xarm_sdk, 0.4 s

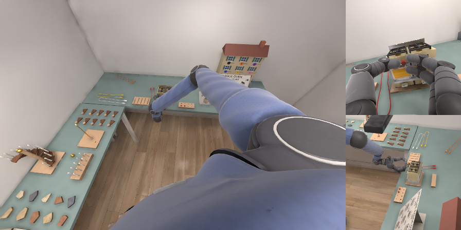R 911 -371 123, 82 -57 -2, -56 -78 -28, 11, tips 0 -18 159, 15 15 160, -15 16 160. Base. Camera 124 -43 935, 53 -30 -80, -49 -87 0
arm.set_servo_cartesian([911.4, -371.3, 122.8, -93.9, -73.6, -121.3])
arm.set_gripper_position(64)
arm.move_thumb(0.0, -18.0, 159.0)
arm.move_index(15.2, 15.5, 160.2)
arm.move_middle(-15.2, 16.2, 160.1)
base.move(0.0, 0.0, 0.0)

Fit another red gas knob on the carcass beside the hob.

arm.set_servo_cartesian([908.2, -371.2, 123.4, -95.4, -73.6, -120.1])
arm.move_thumb(0.0, -17.3, 159.0)
arm.move_index(15.2, 15.5, 160.3)
arm.move_middle(-15.2, 16.3, 160.0)
base.move(-0.2, 0.0, 0.0)
